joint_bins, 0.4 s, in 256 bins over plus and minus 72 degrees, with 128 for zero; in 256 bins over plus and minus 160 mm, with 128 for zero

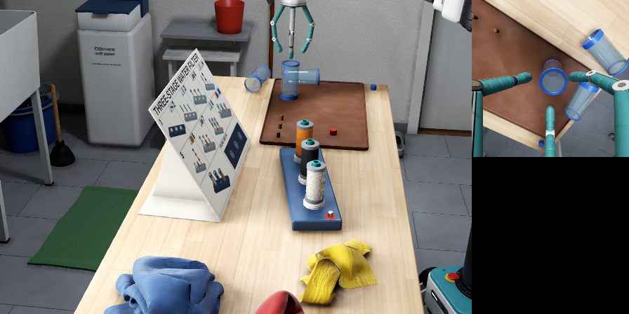R joints 101 78 -80 84 -91 105 -68, 496 -509 982, 0 0 -100, -28 -96 0, 67, tips 0 -40 199, 35 20 200, -34 20 200. Torso joints 282. Base. Camera 1021 1438 1642, -16 -88 -46, -98 18 0

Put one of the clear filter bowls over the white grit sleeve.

126 129 128 129 128 126 128 98 128 128 128 128 128 128 128 128 128 128 128 128 128
